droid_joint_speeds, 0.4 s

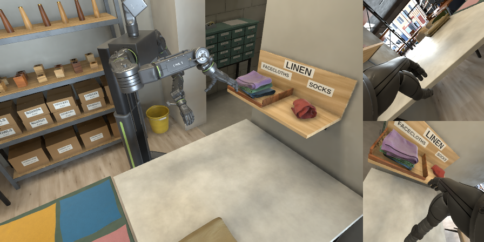R joints 104 58 -96 102 81 -62 30, 575 -232 425, 0 0 -100, 95 30 0, 81, tips 13 -28 92, 18 106 93, 3 106 94, -11 107 92, -25 102 73. L joints 18 27 -75 111 -6 -45 40, 345 -69 91, 18 -20 -96, -65 71 -27, 29, tips 13 -18 105, 18 -60 106, 3 -60 105, -11 -62 102, -23 -62 92. Torso joints 830. Base. Camera 689 -1123 907, -27 76 -58, 96 28 -8

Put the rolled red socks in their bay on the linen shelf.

[0.00, 0.00, 0.00, -0.01, 0.00, 0.00, 0.00, 0.00, 0.000, 0.000, 0.000, 0.000, 0.000, 0.000, 0.000, 0.000, 0.000, 0.000, 0.000, 0.000, 0.000, 0.000, 0.000, 0.00, 0.00, 0.00, 0.00, 0.00, 0.00, 0.00, 0.64, 0.000, 0.000, 0.000, 0.000, 0.000, 0.000, 0.000, 0.000, 0.000, 0.000, 0.000, 0.000, 0.000, 0.000, 0.000, 0.000, 0.000, 0.000, 0.000]
